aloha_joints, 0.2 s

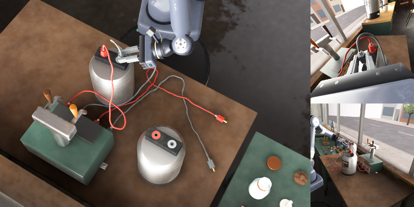R joints -15 23 94 -69 86 -63, 482 -102 310, 15 -93 -35, -99 -16 1, 22. Torso joints 425. Camera 1224 89 1590, -41 -3 -91, -15 99 3
[-0.261, 0.405, 1.635, -1.210, 1.501, -1.104, 0.20, 0.425]

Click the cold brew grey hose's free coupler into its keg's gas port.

[-0.249, 0.385, 1.683, -1.216, 1.485, -1.082, 0.00, 0.425]
